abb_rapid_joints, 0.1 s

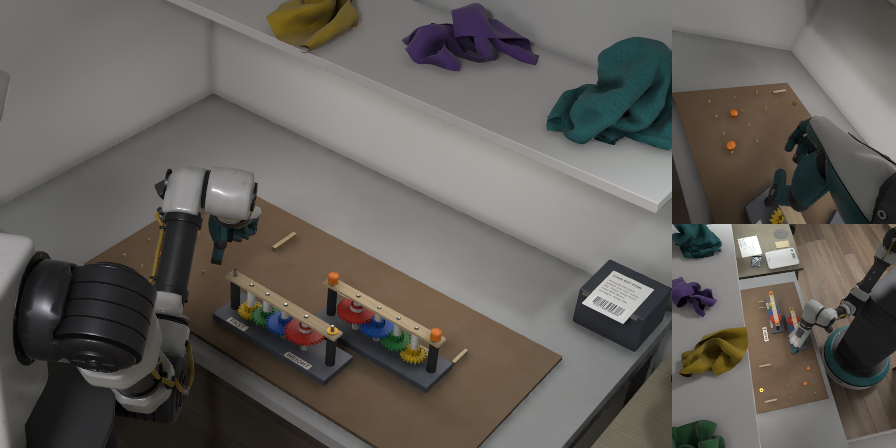R joints 31 -2 99 4 -89 1, 573 -192 109, -1 11 -99, 100 5 -1, 16, tips 18 25 106, 17 68 108, 6 43 74, -10 40 66, -21 39 60. Torso joints 308. Base. Camera -861 -511 1263, 80 7 -60, 13 -99 5
MoveAbsJ [30.7,-2.1,99.0,4.4,-89.5,0.9], vmax, fine, tool0;
g_MoveTo 16.0;
Set_thumb [17.6,25.0,106.4];
Set_index [17.3,68.5,108.0];
Set_middle [6.5,43.4,74.2];
Set_ring [-9.8,40.2,66.2];
Set_little [-21.5,39.0,59.7];
Set_torso [307.6];
Set_base [0.0,0.0,0.0];

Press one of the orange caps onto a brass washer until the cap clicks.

MoveAbsJ [34.3,-4.4,91.6,8.0,-86.8,-7.1], vmax, fine, tool0;
g_MoveTo 16.3;
Set_thumb [17.5,24.9,106.4];
Set_middle [6.5,43.5,74.3];
Set_ring [-9.9,40.4,65.7];
Set_little [-21.3,39.1,59.8];
Set_base [0.0,-0.1,0.0];
